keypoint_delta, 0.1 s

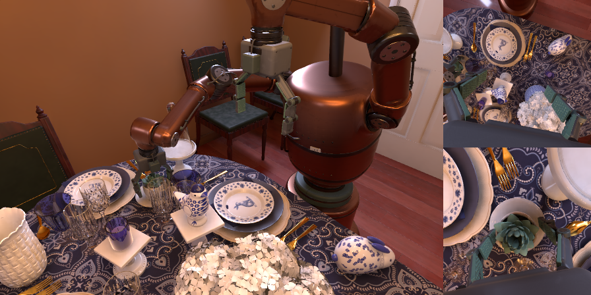R -271 677 795, -8 99 14, 86 0 51, 105. L 86 306 588, 0 100 0, 63 0 -78, 138. Camera 723, -2 54 84, 100 3 0

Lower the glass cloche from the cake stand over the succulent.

R503470496499500499499500499 L501500500499499500499499500
